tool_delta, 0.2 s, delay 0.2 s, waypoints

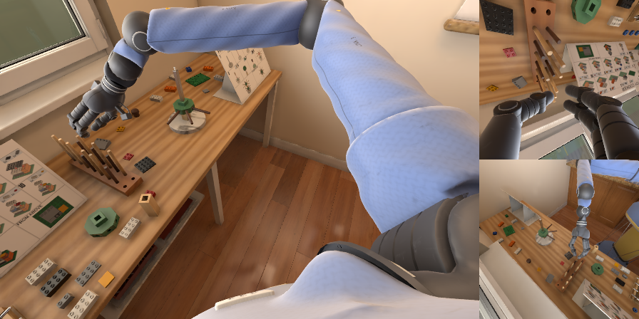R -473 441 506, -69 71 -11, -31 -43 -85, 18, tips 0 -21 176, 15 20 178, -15 19 178. Base. Camera 687, 0 76 65, 100 0 0

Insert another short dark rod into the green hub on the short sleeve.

R521486529497500503499t500500500i500499500m500500500 B500500500
